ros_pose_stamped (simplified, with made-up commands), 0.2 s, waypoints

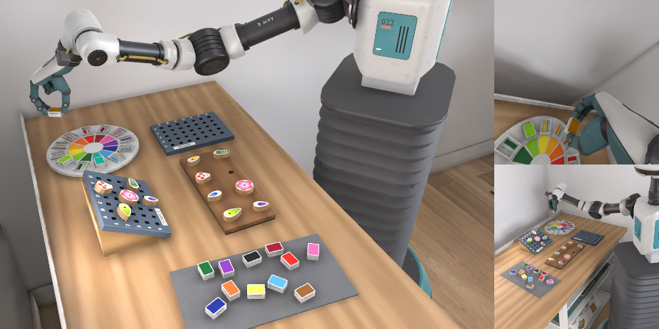R 472 -731 134, 0 0 -100, 42 -91 0, 28, tips 15 26 124, 23 69 125, 6 68 125, -10 43 56, -22 42 51. Base. Camera 1201 127 703, -74 -34 -58, -42 91 1
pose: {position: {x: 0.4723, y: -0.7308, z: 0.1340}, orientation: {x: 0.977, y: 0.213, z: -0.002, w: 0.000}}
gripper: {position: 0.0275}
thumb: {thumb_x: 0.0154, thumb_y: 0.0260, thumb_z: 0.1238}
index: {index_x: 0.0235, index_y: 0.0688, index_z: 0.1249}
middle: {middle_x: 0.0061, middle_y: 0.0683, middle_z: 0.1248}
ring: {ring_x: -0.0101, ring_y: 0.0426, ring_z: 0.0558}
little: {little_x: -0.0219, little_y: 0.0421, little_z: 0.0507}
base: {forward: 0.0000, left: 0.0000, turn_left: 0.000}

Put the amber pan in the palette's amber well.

pose: {position: {x: 0.4691, y: -0.7466, z: 0.1089}, orientation: {x: 0.979, y: 0.205, z: -0.003, w: -0.001}}
gripper: {position: 0.0131}
thumb: {thumb_x: 0.0162, thumb_y: 0.0373, thumb_z: 0.1209}
index: {index_x: 0.0229, index_y: 0.0642, index_z: 0.1239}
middle: {middle_x: 0.0059, middle_y: 0.0623, middle_z: 0.1229}
ring: {ring_x: -0.0105, ring_y: 0.0426, ring_z: 0.0557}
little: {little_x: -0.0215, little_y: 0.0420, little_z: 0.0510}
